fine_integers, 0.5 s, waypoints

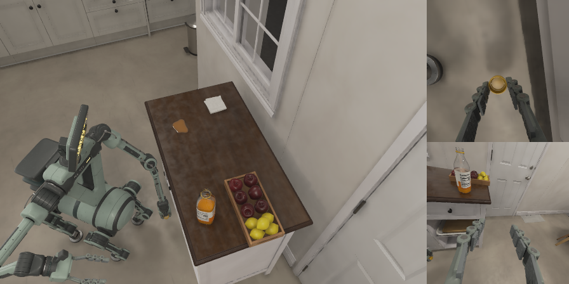R 552 -396 1060, 80 37 -47, 42 -91 0, 60. L 372 221 78, -5 7 -100, 75 66 0, 39. Camera 1017 -536 2226, -22 56 -80, 93 37 1
55249,-39614,106044,-24576,-5504,-14791,5951,37201,22052,7822,-12683,-27882,-621,3893

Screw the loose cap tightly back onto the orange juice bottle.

55234,-39566,117291,-24583,-5505,-14777,5951,37187,22123,19100,-12687,-27856,-606,2549
